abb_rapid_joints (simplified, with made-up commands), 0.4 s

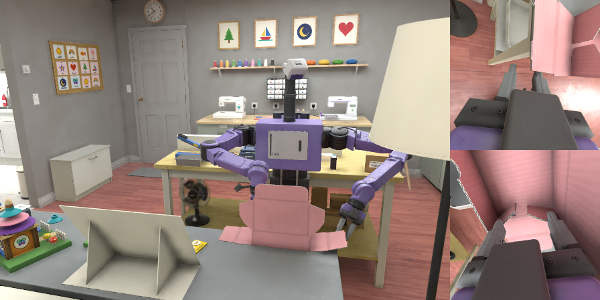R joints 85 25 89 82 -61 -104 -1, 552 -80 854, 1 0 -100, 100 1 1, 77. L joints 68 83 82 124 -116 -30 64, 474 253 788, 55 -40 -74, -10 -91 41, 30. Torso joints 691. Base. Camera 1760 115 1465, -94 -25 -25, -26 97 -2
T_ROB_R: MoveAbsJ [85.5,25.2,88.8,81.6,-61.1,-104.4,-1.1], v10, fine, tool0;
T_ROB_R: g_MoveTo 76.5;
T_ROB_L: MoveAbsJ [68.1,83.2,82.1,124.0,-115.8,-30.0,64.2], v10, fine, tool0;
T_ROB_L: g_MoveTo 30.2;
Set_torso [691.2];
Set_base [0.0,0.0,0.0];

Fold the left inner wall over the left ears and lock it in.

T_ROB_R: MoveAbsJ [84.3,25.2,88.5,81.4,-62.4,-103.2,-2.1], v20, fine, tool0;
T_ROB_R: g_MoveTo 77.9;
T_ROB_L: MoveAbsJ [78.9,77.5,84.4,127.1,-94.2,-36.8,57.3], v300, fine, tool0;
T_ROB_L: g_MoveTo 30.4;
Set_torso [690.3];
Set_base [0.1,0.0,0.0];
